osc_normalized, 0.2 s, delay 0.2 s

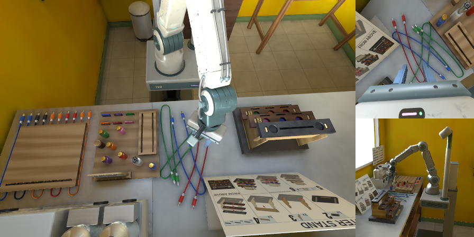R 523 95 192, 17 -7 -98, -57 -82 -4, 40. Base. Camera 669 1 740, -40 3 -92, 6 100 1

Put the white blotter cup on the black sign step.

[0.031, -0.298, -0.042, -0.030, -0.019, 0.185, 0.28, 0.000, 0.000, 0.000]
